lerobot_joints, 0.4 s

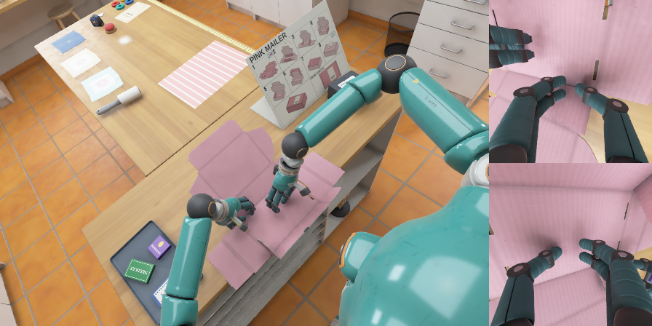R joints 101 51 -91 107 96 -51 -19, 436 -12 867, -2 37 -93, -5 93 37, 26, tips 0 -22 145, 12 21 146, -12 21 146. L joints 67 50 -44 100 84 -80 -34, 488 91 872, 0 -42 -91, -1 91 -42, 13, tips 0 16 146, 12 -15 147, -12 -14 147. Torso joints 452. Base. Camera 126 224 1697, 51 -26 -82, -66 -73 -18
{"right_j1.pos": 101.0, "right_j2.pos": 50.8, "right_j3.pos": -91.4, "right_j4.pos": 107.1, "right_j5.pos": 96.2, "right_j6.pos": -50.7, "right_j7.pos": -18.7, "right_grip.pos": 20, "right_thumb_x.pos": 0.0, "right_thumb_y.pos": -21.7, "right_thumb_z.pos": 145.2, "right_index_x.pos": 11.5, "right_index_y.pos": 21.0, "right_index_z.pos": 146.4, "right_middle_x.pos": -11.5, "right_middle_y.pos": 20.8, "right_middle_z.pos": 146.5, "left_j1.pos": 66.7, "left_j2.pos": 49.5, "left_j3.pos": -44.4, "left_j4.pos": 99.6, "left_j5.pos": 83.8, "left_j6.pos": -80.4, "left_j7.pos": -33.9, "left_grip.pos": 10, "left_thumb_x.pos": 0.0, "left_thumb_y.pos": 15.6, "left_thumb_z.pos": 145.7, "left_index_x.pos": 11.5, "left_index_y.pos": -14.7, "left_index_z.pos": 146.8, "left_middle_x.pos": -11.5, "left_middle_y.pos": -14.3, "left_middle_z.pos": 146.8, "t1.pos": 452.0, "forward.pos": 0.0, "left.pos": 0.0, "turn_left.pos": 0.0}

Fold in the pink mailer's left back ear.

{"right_j1.pos": 100.5, "right_j2.pos": 50.6, "right_j3.pos": -91.7, "right_j4.pos": 106.9, "right_j5.pos": 95.9, "right_j6.pos": -50.2, "right_j7.pos": -18.8, "right_grip.pos": 27, "right_thumb_x.pos": 0.0, "right_thumb_y.pos": -30.7, "right_thumb_z.pos": 147.7, "right_index_x.pos": 11.5, "right_index_y.pos": 21.4, "right_index_z.pos": 146.5, "right_middle_x.pos": -11.5, "right_middle_y.pos": 21.2, "right_middle_z.pos": 146.6, "left_j1.pos": 64.7, "left_j2.pos": 52.3, "left_j3.pos": -43.7, "left_j4.pos": 104.1, "left_j5.pos": 84.1, "left_j6.pos": -79.4, "left_j7.pos": -31.9, "left_grip.pos": 18, "left_thumb_x.pos": 0.0, "left_thumb_y.pos": 23.6, "left_thumb_z.pos": 145.7, "left_index_x.pos": 11.5, "left_index_y.pos": -22.2, "left_index_z.pos": 146.8, "left_middle_x.pos": -11.5, "left_middle_y.pos": -24.8, "left_middle_z.pos": 146.6, "t1.pos": 451.5, "forward.pos": 0.0, "left.pos": 0.1, "turn_left.pos": 0.0}
